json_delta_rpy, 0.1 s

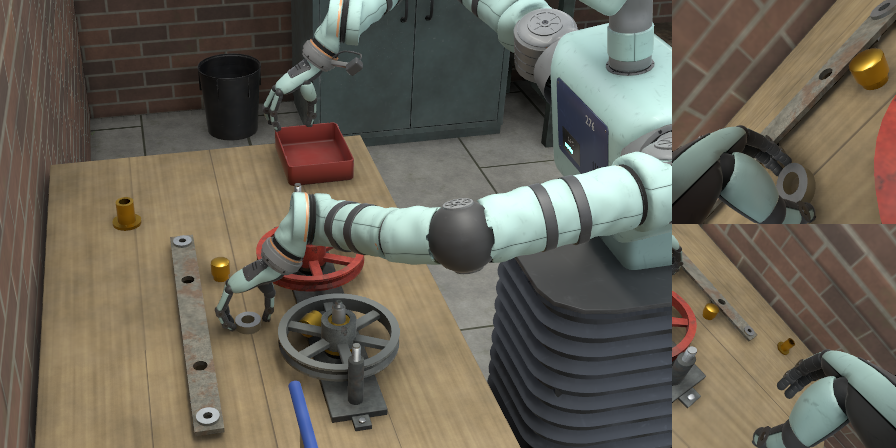R 504 -331 173, 0 0 -100, 100 2 0, 44, tips 13 11 105, 17 68 105, 4 68 105. L 636 12 16, 0 0 -100, -100 -2 0, 42, tips 13 -12 105, 18 -67 105, 3 -66 105. Base. Camera 761 1247 970, -18 -83 -53, -98 21 0

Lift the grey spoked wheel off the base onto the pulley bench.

{"right": {"position": {"x": -1.5, "y": 23.9, "z": -2.3}, "rotation": {"roll": 0.0, "pitch": 0.1, "yaw": 2.8}, "grip": 0.47, "thumb": {"thumb_x": 0.0, "thumb_y": 1.6, "thumb_z": 0.0}, "middle": {"middle_x": 0.0, "middle_y": 1.6, "middle_z": 0.0}}, "left": {"position": {"x": 0.0, "y": -0.6, "z": 12.0}, "grip": 0.69, "thumb": {"thumb_x": -1.1, "thumb_y": -0.4, "thumb_z": 0.1}, "middle": {"middle_x": 1.0, "middle_y": 0.6, "middle_z": 0.1}}}
